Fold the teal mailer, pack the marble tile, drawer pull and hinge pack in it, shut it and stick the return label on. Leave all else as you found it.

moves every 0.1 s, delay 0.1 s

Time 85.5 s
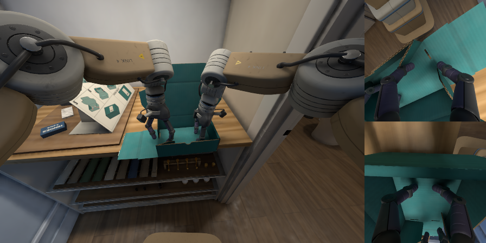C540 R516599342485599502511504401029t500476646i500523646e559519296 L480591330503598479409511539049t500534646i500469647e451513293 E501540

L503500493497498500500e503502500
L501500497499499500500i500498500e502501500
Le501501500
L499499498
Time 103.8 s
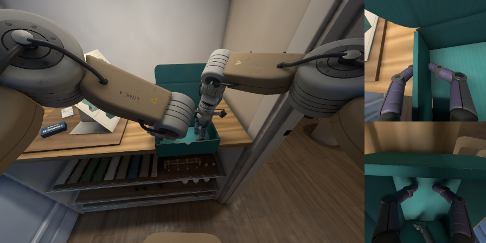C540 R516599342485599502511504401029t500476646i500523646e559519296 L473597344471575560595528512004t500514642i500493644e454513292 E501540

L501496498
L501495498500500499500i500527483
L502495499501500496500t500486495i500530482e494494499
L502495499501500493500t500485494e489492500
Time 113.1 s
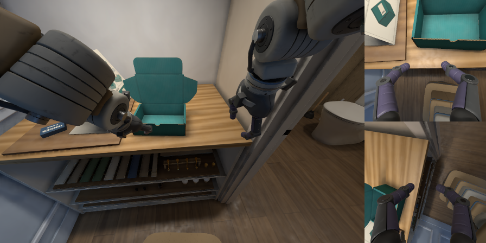C540 R541559316511595530527527407046t500468646i500531647e580482269 L457576323484582554599511512068t500543646i500458646e427486277 E501540

hold
hold
hold
hold
hold
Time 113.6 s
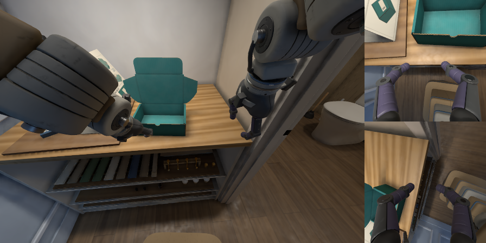C540 R541559316511595530527527407046t500468646i500531647e580482269 L458577322483583554598512513068t500543646i500458646e429486277 E501540

L499499498
hold
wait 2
R500497499 L500497499
R500492499e501499506 L500492499e496500507
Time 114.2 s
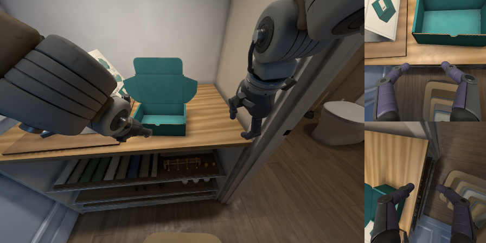C540 R541559316511595530527527407046t500468646i500531647e580482269 L457577322483583554598512513068t500543646i500458646e428486277 E501540

R500486498e502495509 L500485499e494497511
R500480498e502489510 L500480499e494492511
R500476499e501486508 L500476498e495488508
R499471499e500483505 L500471498e494485505
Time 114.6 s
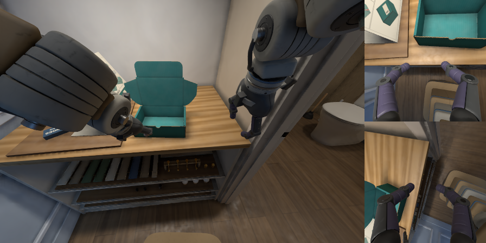C540 R541559317511595530527527407046t500468646i500531647e581484272 L457576322483583554598512513068t500543646i500458646e426489280 E501540

R500473499e499484504 L500473499e495486504
R500477499e499484504 L500477499e497486504
R500480499e499484504 L500480499e498487505
R500479499e499482502 L500478499e498486504
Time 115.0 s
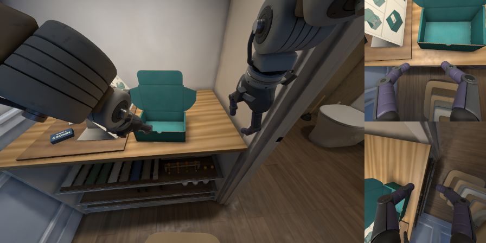C540 R541557318511595530527527407046t500468646i500531647e581486274 L458575324483583554598512513068t500543646i500458646e424491283 E501540

R500478499e499481501 L500479499e498485504
R500479498e499481501 L500479499e499485504
R500478499e499481501 L500478499e499484503
R500478499e499481501 L500478499e499484503
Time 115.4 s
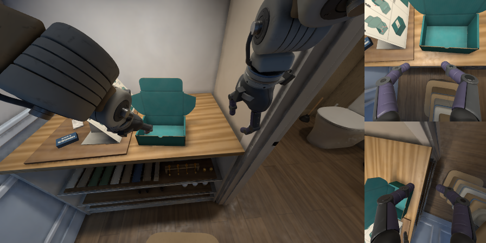C540 R541557319511595530527527407046t500468646i500531647e581487276 L457575325483583554598512513068t500543646i500458646e424493285 E501540

R499479499e499480501 L500479499e499483502
R499479498e499480501 L500479499e500482501
R500478498e499480500 L500478498e499481500
R500479499e499481500 L500479498e499481500
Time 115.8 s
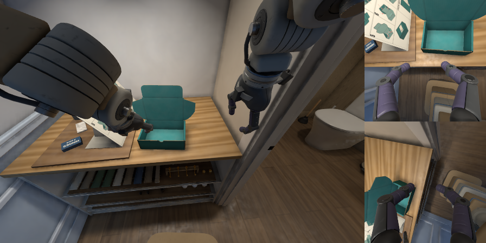C540 R541558320511595530527527407046t500468646i500531647e581487276 L458575326483583554598512513068t500543646i500458646e423495286 E501540

R500479499e499481501 L500479499e499482501
R500482499e500482503 L500482499e500483502
R500487499e500485504 L500488499e501486503
L500494499
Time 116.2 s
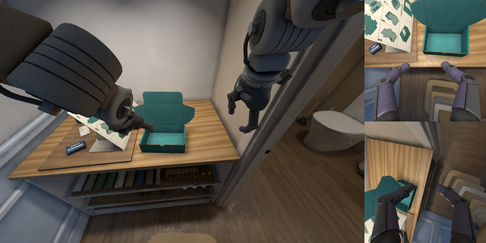C540 R541558321511595530527527407046t500468646i500531647e581487277 L458576326483583554598512513068t500543646i500458646e424495287 E501540

hold
hold
L500498498
hold
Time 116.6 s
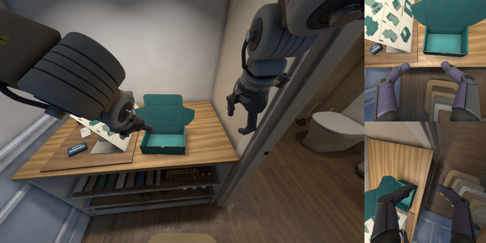C540 R541560321511595530527526407046t500468646i500531647e581488277 L458577326483583554598512513068t500543646i500458646e424496287 E501540

B500500499
B502507491
L500498499 B505519475
B508531457
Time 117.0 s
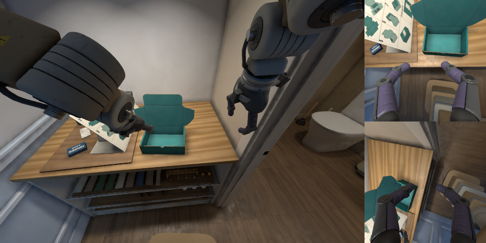C540 R541560321511595530527527407046t500468646i500531647e580488278 L457577326483583554598512513068t500543646i500458646e423496287 E501540

B511540444
B512543441
B512541444
B510534454
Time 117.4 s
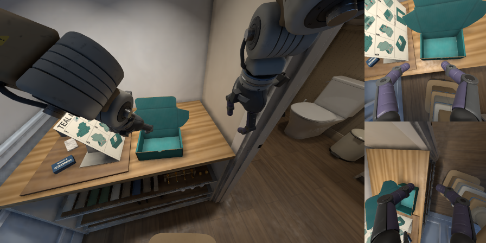C540 R541559321511595530527527407046t500468646i500531647e581488278 L457577327483583554598512513068t500543646i500458646e424496288 E501540

B505521472
hold
hold
hold
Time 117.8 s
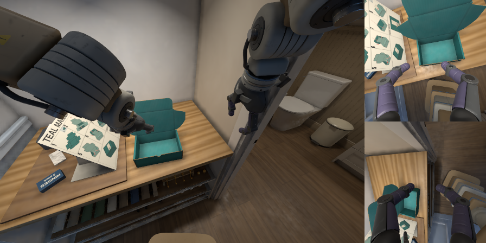C540 R542559321511595530527526407046t500468646i500531647e583488277 L458577326483583553598512513068t500543646i500458646e426495287 E501540

hold
hold
L499499499 E506501
E527508
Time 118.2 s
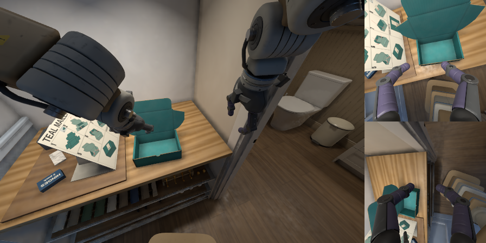C540 R541560321511595530527527407046t500468646i500531647e581488277 L458577326483583554598512513068t500543646i500458646e424496287 E501540

E558517
E587526
E602530
E595528
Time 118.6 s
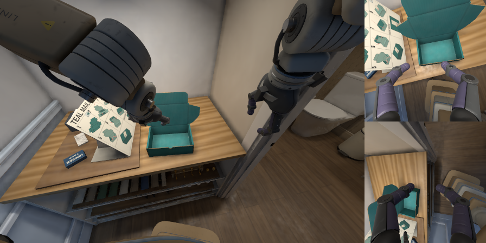C543 R557558312517595528509527404046t500468646i500531647e588487262 L476576333493583556599512495068t500543646i500458646e436494301 E512543

E567519
R500499498
hold
hold
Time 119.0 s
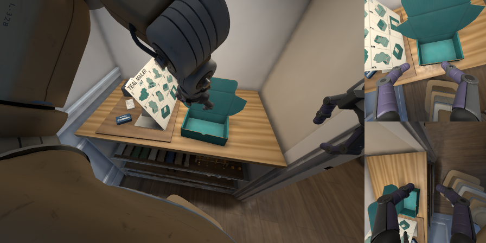C549 R581556290525595521477527406046t500468646i500531647e594485233 L512574336512583555592512462068t500543646i500458646e463492319 E531549

hold
hold
hold
L491490509498494499500e487492498
L481482520496489498500e474483495
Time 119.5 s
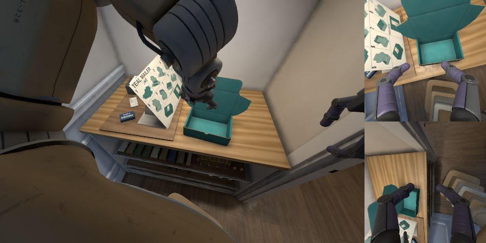C549 R583556289525595520476527407046t500468646i500531647e595485231 L514574336513583555591512461068t500543646i500458646e465492319 E532549

L471478531495486498500e464478491
L464477538495486498500e461480489
L461479541496487498500e461490496
L458480541497488498500e463499504
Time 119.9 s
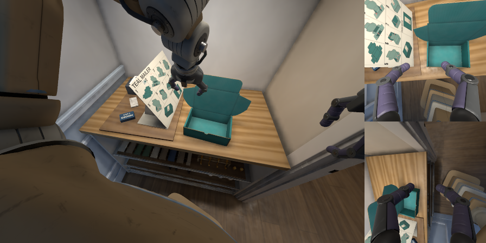C549 R583556289525595520476527407046t500468646i500531647e595485231 L503566348505586551597508478068t500543646i500458646e451484316 E532549

L455483540497489499500e466505507
L454486538498490499500e469507506
L452488537498490499500e471508505
L452490534498490500500
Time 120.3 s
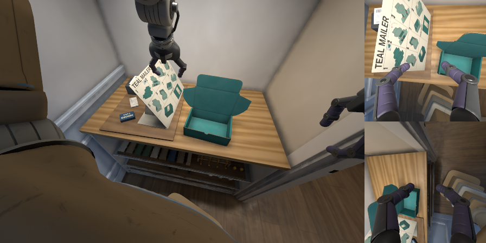C549 R583557289525595520476527407046t500468646i500531647e595485231 L484559366499588547600504493068t500543646i500458646e434485317 E532549

L449492532499490500500
L448495531499491500500
L447499529499491500500
L446502527499491499500
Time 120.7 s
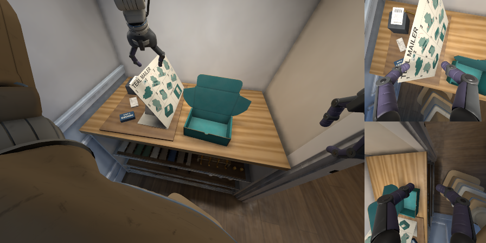C549 R583556289525595520476527407046t500468646i500531647e595485231 L463557380494590543600503507068t500543646i500458646e423489319 E532549

L446507524499491499500
L446512522499490500500
L449520520500491501500
L453529518500491500500
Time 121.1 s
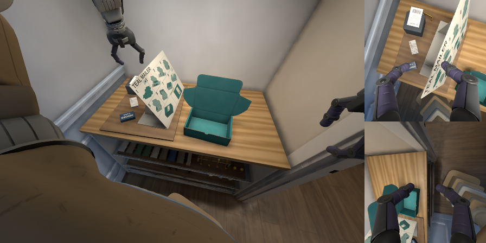C549 R583556289525595520476527407046t500468646i500531647e595485231 L440561391491592539598501520068t500543646i500458646e415496321 E532549

L462539516500492500500e487532513
L472547515500493500500e489539515
L482552514501495500500e494540517
L490555514501496500500e498540515
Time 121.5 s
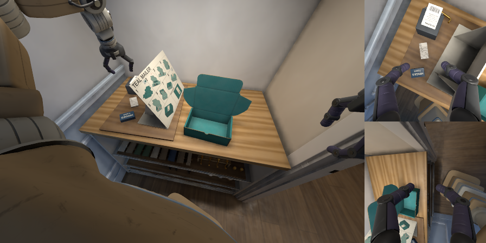C549 R583556289525595520476527407046t500468646i500531647e595485231 L422577399487592537595501531068t500543646i500458646e408508326 E532549

L496557514502497500500e503540515
L498558515502497500500e508543515
L497558514502498499500e510540513
L496556513502498499500
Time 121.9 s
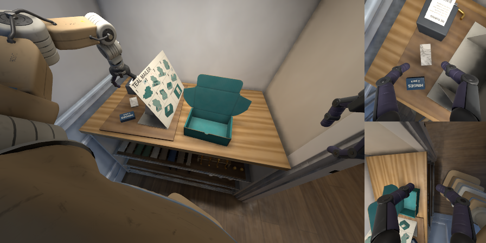C549 R583556289525595521476527407046t500468646i500531647e595485230 L419601405484592536593501536068t500543646i500458646e409525332 E532549

L498545510
L500535506
L502520503
hold
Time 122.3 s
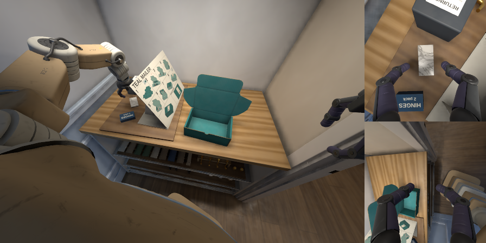C549 R583556288525595520476527407046t500468646i500531647e596485230 L416622410484592537592501539068t500543646i500458646e414537335 E532549

hold
hold
hold
L501498498
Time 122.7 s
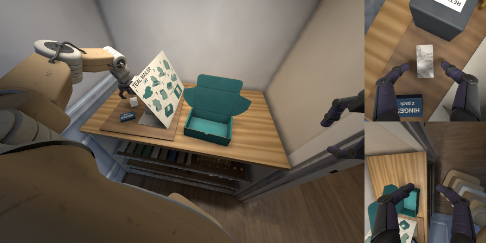C549 R583556289525595520476527407046t500468646i500531647e595485230 L417624411485591538592500538068t500543646i500458646e414538335 E532549

L502498498
L502497498
L502497498
hold
hold
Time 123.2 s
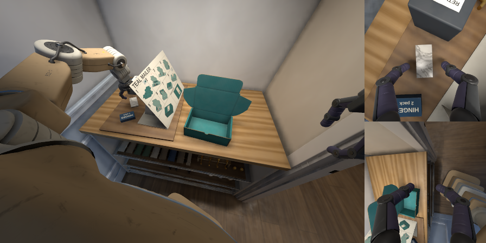C549 R583556289525595520476527407046t500468646i500531647e595485230 L417624411485591538592500538068t500543646i500458646e415538336 E532549

hold
L499509500
L498521503
L498524504
L499519503
